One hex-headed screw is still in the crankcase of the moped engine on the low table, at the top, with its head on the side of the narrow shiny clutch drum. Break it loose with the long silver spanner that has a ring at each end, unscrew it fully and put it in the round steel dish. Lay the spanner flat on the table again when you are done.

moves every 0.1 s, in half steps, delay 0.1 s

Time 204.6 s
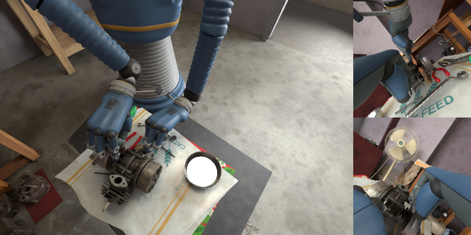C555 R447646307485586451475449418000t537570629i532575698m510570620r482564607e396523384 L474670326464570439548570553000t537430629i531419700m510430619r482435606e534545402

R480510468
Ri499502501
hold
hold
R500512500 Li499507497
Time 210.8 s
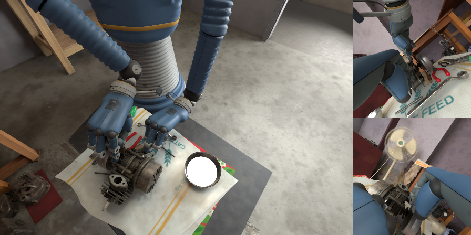C555 R448647309486586451475449418000t537570629i532577699m510570620r482564607e396525384 L474670326464570438547570553000t537430629i531419699m510430619r482435606e534546402

R474472457i500501500e482472494
R466492443e476488496 L499530506
R468512443
R481532466i500501501
R495542494
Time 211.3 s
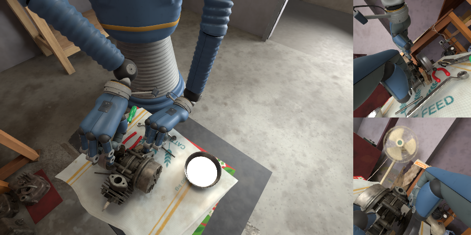C555 R444644302485587452475450417000t537570629i532576698m510570620r482564607e393522383 L474670326464570439548570553000t537430629i531419699m510430619r482435606e534545402

R509536518
R518524532
R520510535i500499500
R519502534
R519504534i501491497
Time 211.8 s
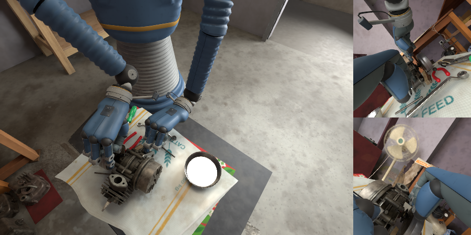C555 R445649304485586451475449417000t537571628i531584701m510570620r482564607e395526384 L474670326464570439548570553000t537430629i531419699m510430619r482435606e534546402

R520502535i501488496
R515494529i502487496 Li499505498
R505482513i502486496
R492474486i502486495
R475474459i500499500
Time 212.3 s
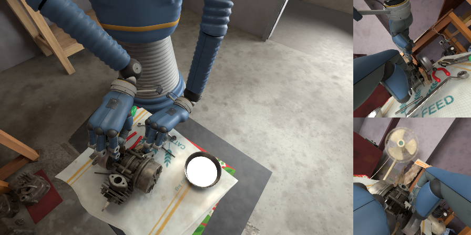C555 R448647310486586451475449417000t537571628i532575698m510570620r482564607e396524384 L474670326464570439547570553000t537430629i531419700m510430619r482435606e534546402

R467494445i500502501
R467512445 Li499506497
R481532466
R497542492
R511536517
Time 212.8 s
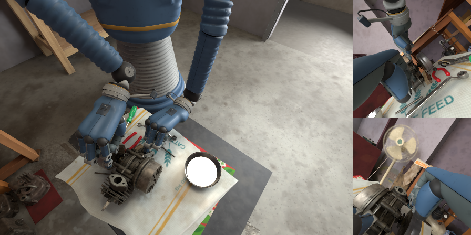C555 R443645301485587452475450417000t537571629i532577698m510570620r482564607e393523383 L474670326464570439548570553000t537430629i531419700m510430619r482435606e534545402

R518524532e517522505
R520508535e512508503
R520502535i500497499
R520502535i500495499
R520504535i501489497 Li500506497
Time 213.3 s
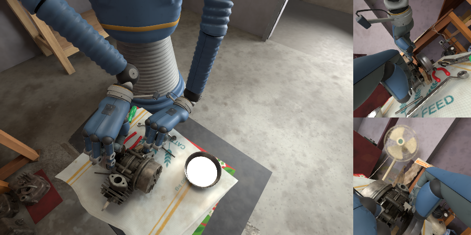C555 R445648305485586451475449418000t537571628i530586701m510570620r482564607e395526384 L474670326464570439548570553000t537430629i531419699m510430619r482435606e534546402

R515494529i502486496
R505482513i501490497
R490474485i502489497
R474472457i500499500
R467492445i500501500
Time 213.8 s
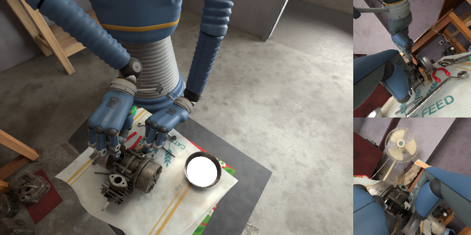C555 R448645309486586451475449418000t537570629i532576698m510570620r482564607e396523384 L474670326464570438547570553000t537430629i531419700m510430619r482435606e534546402

R467512445
R481532466
R496542495i500499500
R510536520i500501500
R519524534
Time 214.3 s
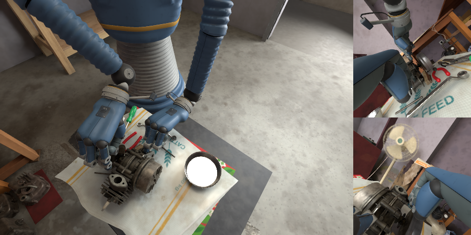C555 R443647300485587453475450417000t537571628i532577698m510570620r482564607e393524383 L474670326464570438548570553000t537430629i531419699m510430619r482435606e534545402

R520510535
R519504534i500499500e507504502
R521506537i500498500e507502502
R521508537i501494498
R515496529i501493498
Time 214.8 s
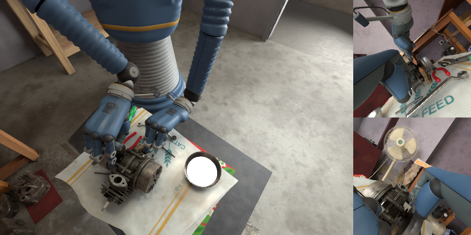C555 R446648306485586451475449418000t537571628i530585701m510570620r482564607e395526384 L474670326464570439548570553000t537430629i531419699m510430619r482435606e534546402

R505482513
R490474485i501493498 Li500507497
R475474456i501496499
R467492442i500498499
R467512445
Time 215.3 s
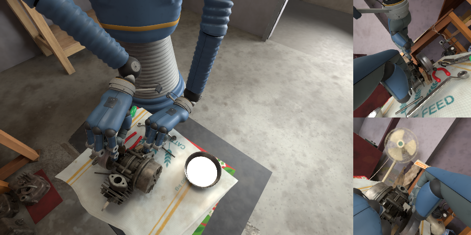C555 R447644307485586451475449417000t537571628i531578699m510570620r482564607e394522383 L474670326464570438547570553000t537430629i531419699m510430619r482435606e534546402

R481530466
R496542495t500501500i500501500
R510536520
R518524532
R519508534
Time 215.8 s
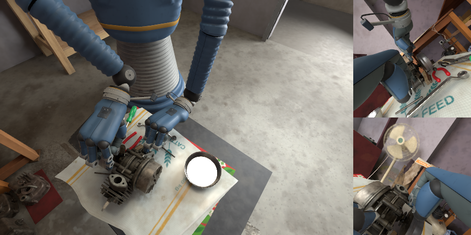C555 R444648301486587452475450417000t537570629i532577698m510570620r482564607e394526384 L474670326464570438548570553000t537430629i531419699m510430619r482435606e534545402

R520504535i500500501
R521506537i500496499
R521506537i501493498
R515492529i501493498
R507482515i501491497 L498530507
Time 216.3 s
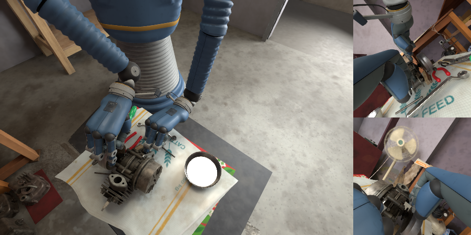C555 R447647307486586451475449418000t537571629i530586701m510570620r482564607e396525384 L474670325464570438548570553000t537430629i531419699m510430619r482435606e534546402

R489474486i502489496e488474494
R475474459i501497499e475474494
R467494445i500501500
R467508442
R478514459
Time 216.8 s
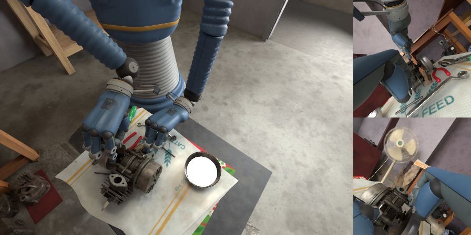C555 R445643305485586452475450417000t537569629i532576698m510570620r482564607e393522383 L474670325464570438547570553000t537430629i531419699m510430619r482435606e534546402

Ri499502501
R495506494
Ri500501500
hold
hold
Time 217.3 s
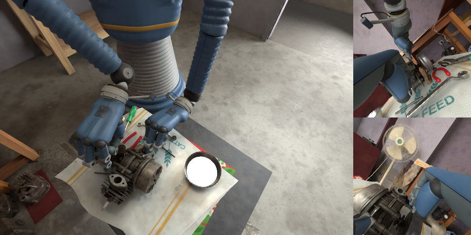C555 R443645300486587452475450417000t537570629i532577698m510570620r482564607e392523383 L474670325464570438548570553000t537430629i531419699m510430619r482435606e534545402

R503520508
R508534517
R515536529
R517524535
R520508535i500501501
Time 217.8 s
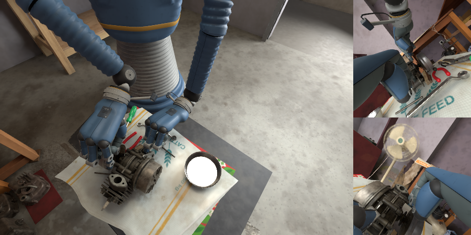C555 R444649302486587452475450417000t537570629i532577698m510570620r482564607e393526384 L474670325464570438548570553000t537430629i531419699m510430619r482435606e534545402

R521504537i499500500 Li500506497
R521506537i501495498
R520502535i502488497
R514492527i502485496
R505480513i503483495
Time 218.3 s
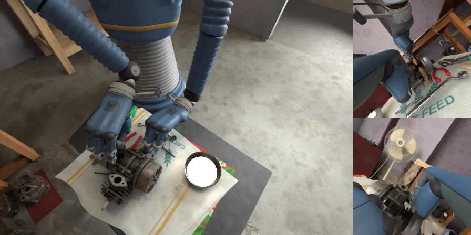C555 R447648308486586451475449418000t537571629i530586701m510570620r482564607e396526384 L474670325464570438548570553000t537430629i531419699m510430619r482435606e534546402

R490474485i501492497
R475472456i500499500
R467494445e476492496
R467512445i500499500
R480532468i500499500
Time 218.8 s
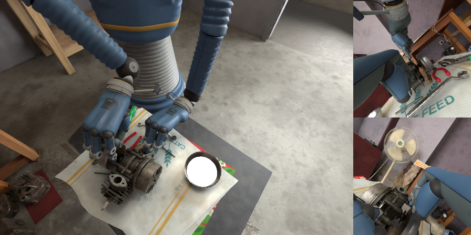C555 R445643305485586452475450417000t537571629i532575698m510570620r482564607e394521383 L474670325464570438547570553000t537430629i531419699m510430619r482435606e534546402

R498542494i500501500
R509534518i500501500
R519524534
R519508534
R521506537i500499500
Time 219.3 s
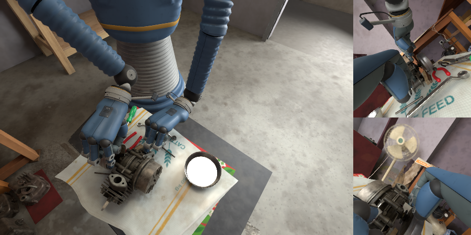C555 R444649303485586452475449417000t537570629i532579699m510570620r482564607e394526384 L474670325464570438548570553000t537430629i531419699m510430619r482435606e534546402

R522506538i500497499
R522506538i501494498
R516496530i501491497
R504482512i501493498
R490474485i501497499
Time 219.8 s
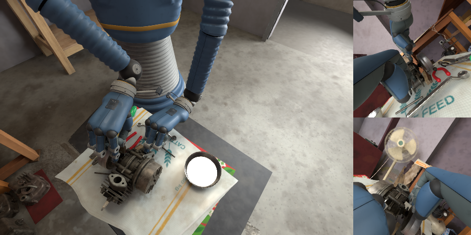C555 R448647309486586451475449418000t537570629i531578699m510570620r482565607e396525384 L474670325464570438547570553000t537430629i531419699m510430619r482435606e534546402

R475472456
R467494445i500501500
R467512445e483512498
R481532469
R496542495
